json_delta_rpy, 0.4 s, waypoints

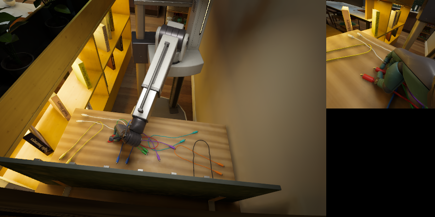R 461 -359 4, 3 -47 -88, -100 -5 0, 0, tips 17 35 105, 20 55 103, 7 34 82, -8 30 74, -17 31 65. Base. Camera 907 -211 899, -57 15 -81, 12 99 9

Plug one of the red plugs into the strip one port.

{"arm": {"position": {"x": 3.7, "y": -0.6, "z": 70.5}, "rotation": {"roll": -2.1, "pitch": 0.2, "yaw": 2.0}, "thumb": {"thumb_x": 1.7, "thumb_y": 9.4, "thumb_z": -6.8}, "index": {"index_x": 1.9, "index_y": -9.8, "index_z": -6.7}, "middle": {"middle_x": 0.0, "middle_y": -2.1, "middle_z": -6.5}, "ring": {"ring_x": 0.1, "ring_y": -1.6, "ring_z": -6.3}, "little": {"little_x": 0.9, "little_y": -0.2, "little_z": -5.3}}}
